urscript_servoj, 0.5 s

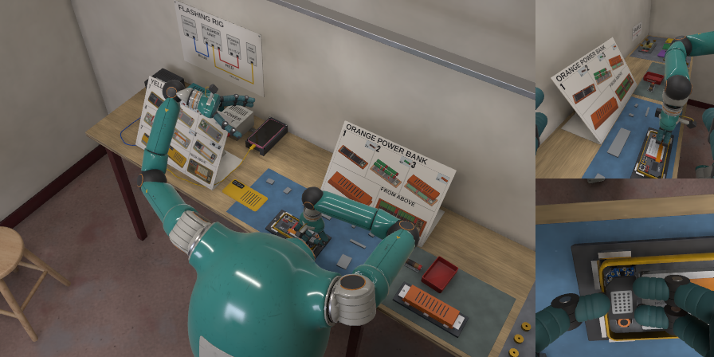R joints 79 26 -73 104 72 -91 11, 361 21 29, 1 0 -100, 15 99 0, 17, tips 0 -20 129, 12 14 132, -12 14 131. L joints 44 64 19 91 -54 92 -130, 440 308 422, 24 -93 -30, -97 -24 -4, 126, tips 0 75 145, 12 -74 147, -12 -74 147. Torso joints 478. Base. Camera -651 -401 1609, 57 33 -75, 47 -88 -3
servoj([1.3839, 0.4619, -1.2702, 1.8142, 1.2631, -1.5845, 0.1870]) # right
rq_move(221) # right
set_thumb([0.000, -0.020, 0.129]) # right
set_index([0.012, 0.014, 0.132]) # right
set_middle([-0.012, 0.014, 0.131]) # right
servoj([0.7683, 1.1214, 0.3377, 1.5868, -0.9463, 1.6067, -2.2662]) # left
rq_move(0) # left
set_thumb([0.000, 0.075, 0.145]) # left
set_index([0.012, -0.074, 0.147]) # left
set_middle([-0.012, -0.074, 0.147]) # left
set_torso([0.478])
set_base([0.000, 0.000, 0.0000])

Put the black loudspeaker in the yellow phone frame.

servoj([1.3709, 0.4617, -1.2819, 1.8119, 1.2480, -1.5729, 0.1758]) # right
rq_move(251) # right
set_thumb([0.000, -0.014, 0.127]) # right
set_index([0.012, 0.008, 0.129]) # right
set_middle([-0.012, 0.011, 0.129]) # right
set_base([0.000, 0.000, 0.0001])
